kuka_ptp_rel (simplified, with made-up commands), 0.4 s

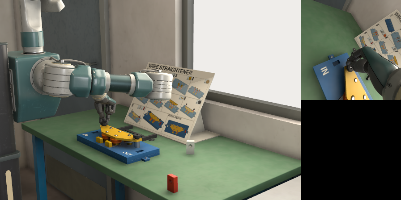R joints 81 20 -96 125 42 -77 78, 395 125 79, 0 1 -100, 83 56 1, 0, tips 16 64 115, 25 51 124, 4 62 128, -10 43 56, -22 42 51. Torso joints 663. Base. Camera -573 -1426 602, 60 76 -23, 78 -62 -2

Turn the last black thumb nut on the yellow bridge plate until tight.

PTP_REL {A1 -1.40, A2 -4.18, A3 1.02, A4 -0.54, A5 -1.07, A6 -11.28, A7 12.48}
SET_thumb({thumb_x 0.3, thumb_y 0.9, thumb_z -0.2})
SET_index({index_x 0.3, index_y 0.3, index_z 0.7})
SET_middle({middle_x 0.0, middle_y -1.0, middle_z -1.0})
